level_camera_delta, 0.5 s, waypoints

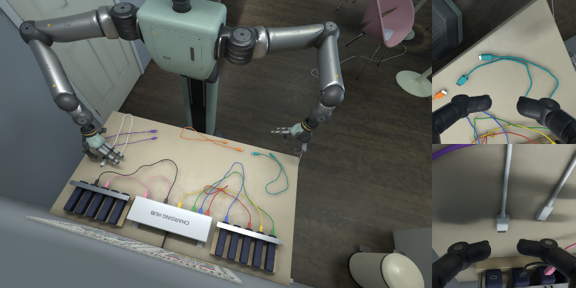R -530 925 388, 1 90 -43, 99 -6 -11, 26, tips 0 -23 129, 23 101 130, 0 21 130, -23 103 129. L 387 829 425, -19 97 -15, 59 -1 -81, 25, tips 0 22 129, 23 -103 129, 0 -20 131, -23 -103 129. Base. Camera 966, 4 89 46, 100 -5 0

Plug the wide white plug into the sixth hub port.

R503534498500500500499t500500500i500502499m500500500r500500500 L500500500t500500500i500501500m500500500r500500500 B500500500
